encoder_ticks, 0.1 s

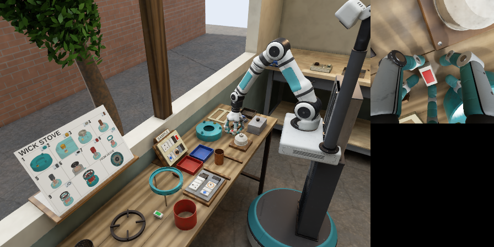R joints 17 30 123 19 29 -39, 480 -83 29, 4 16 -99, 100 8 5, 53, tips 0 -35 147, 33 -11 146, 20 28 146, -20 28 146, -33 -11 146. Torso joints 664. Base. Camera 156 1370 1056, 36 -76 -54, -92 -39 -5
2237,2384,3449,2267,2380,1609,53,0,-35,147,33,-11,146,20,28,146,-20,28,146,-33,-11,146,664,0,0,2048

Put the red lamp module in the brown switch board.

2237,2384,3450,2267,2380,1609,43,0,-29,147,29,-10,146,17,24,146,-17,24,146,-29,-9,146,664,0,0,2048
